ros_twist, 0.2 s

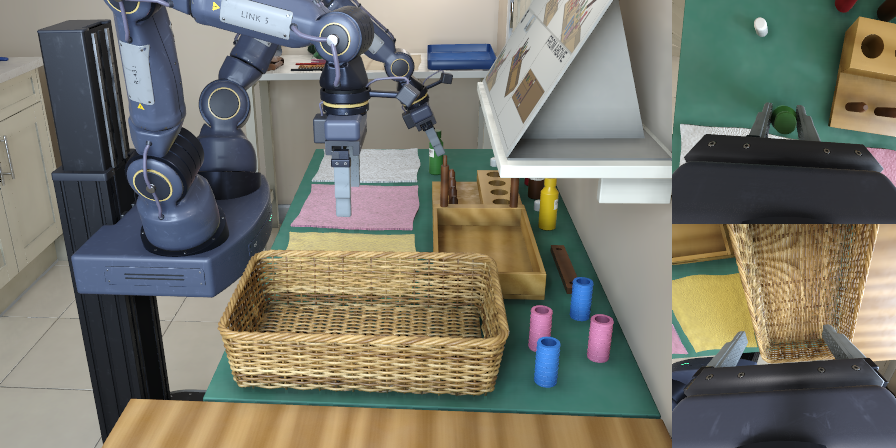R 400 -383 230, 0 0 -100, 0 -100 0, 110. L 531 369 65, 42 4 -91, 9 -100 0, 33. Base. Camera 523 -1398 611, -13 91 -39, 99 12 -4

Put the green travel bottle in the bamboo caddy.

right_twist: {linear: {x: 0.000, y: 0.000, z: 0.000}, angular: {x: 0.00, y: 0.00, z: 0.00}}
right_gripper: {position: 0.110}
left_twist: {linear: {x: -0.001, y: 0.000, z: 0.003}, angular: {x: 0.00, y: 0.00, z: 0.00}}
left_gripper: {position: 0.028}
cmd_vel: {linear: {x: 0.000, y: 0.000}, angular: {z: 0.00}}
